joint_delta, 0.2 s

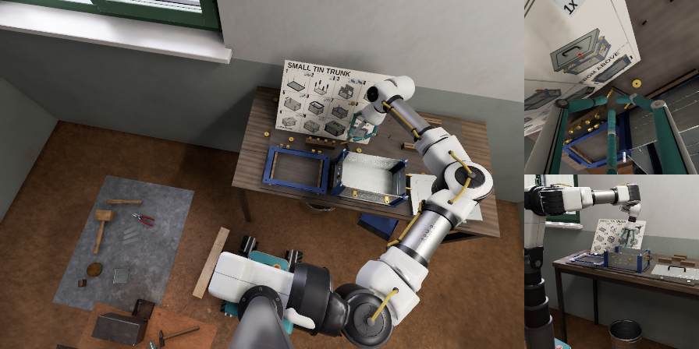R joints 97 32 -108 73 111 -76 -172, 667 -190 89, -11 18 -98, -88 -47 1, 21, tips 0 -17 199, 15 8 199, -15 9 199. Torso joints 400. Base. Camera 46 10 1049, 34 11 -93, 29 -96 0

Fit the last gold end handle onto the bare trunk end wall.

R469496525494471504501501t500500500i500500500m501500500 B500500500
